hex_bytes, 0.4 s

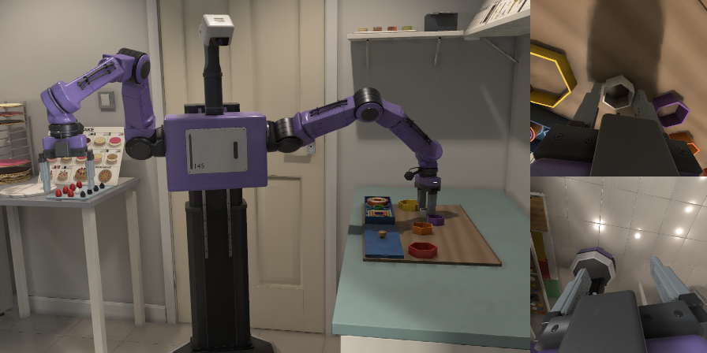R -492 280 1302, 0 100 0, -99 0 -15, 94. L 576 524 1897, 0 100 0, 27 0 -96, 52. Camera 1344, 0 20 98, 100 2 0

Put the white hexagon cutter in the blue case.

8008008008008008000008047FD8308037F87FD94C
